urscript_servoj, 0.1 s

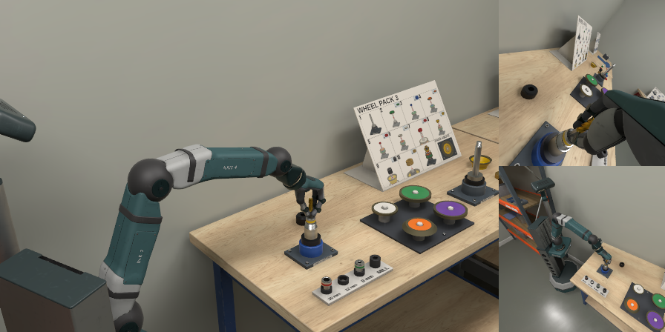R joints 21 16 91 33 3, 628 -200 146, 6 1 -100, 92 -39 5, 2, tips 15 37 124, 21 58 125, 4 50 125. Torso joints 475. Base. Camera -699 -903 1025, 74 50 -44, 54 -84 -5
servoj([0.3655, 0.2722, 1.5934, 0.5767, 0.0449])
rq_move(250)
set_thumb([0.015, 0.037, 0.124])
set_index([0.021, 0.058, 0.125])
set_middle([0.004, 0.050, 0.125])
set_torso([0.475])
set_base([0.000, 0.000, 0.0000])

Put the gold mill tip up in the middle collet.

servoj([0.3657, 0.2747, 1.5850, 0.5871, 0.0447])
rq_move(238)
set_thumb([0.015, 0.034, 0.124])
set_index([0.021, 0.061, 0.125])
set_middle([0.004, 0.054, 0.125])
set_base([0.000, 0.000, -0.0002])
